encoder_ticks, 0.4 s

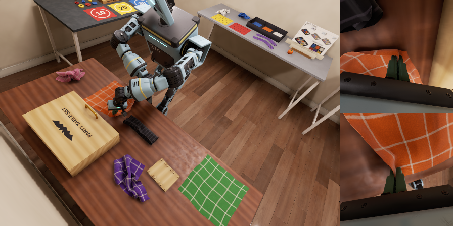R joints 118 -15 -114 79 91 -82 95, 413 90 24, 9 -27 -96, -3 -96 27, 2. L joints 122 16 -125 67 121 -49 100, 621 95 32, 6 -26 -96, 88 -45 18, 2. Torso joints 403. Base. Camera 1075 718 1005, -57 -30 -76, -63 75 19
3386,1872,747,2943,3084,1114,3130,2,3441,2233,625,2811,3426,1488,3181,2,403,0,0,2048

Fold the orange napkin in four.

3383,1866,753,2942,3083,1116,3130,4,3443,2230,625,2806,3427,1478,3181,0,403,0,0,2048
